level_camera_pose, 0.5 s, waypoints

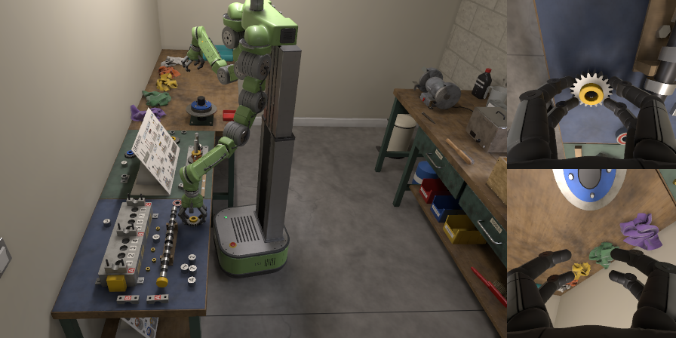R -341 895 2292, -24 93 28, -75 0 -66, 52, tips 19 -34 134, 18 34 133, -18 34 134, -18 -34 134. L -214 1194 1259, 0 100 1, -100 0 -6, 51, tips 20 33 146, 18 -34 146, -18 -28 146, -18 28 145. Base. Camera 2023, 3 58 81, 100 -5 0
R415724823476593528425500434052t500500500i500500500m500500500r500500500 L447799565500600501400500494051t500500500i500500500m500500500r500500500 B500500500

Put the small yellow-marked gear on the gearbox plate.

Rr500501500 L447801565500600501400500494055t500503500i500498500m500497500r500502500
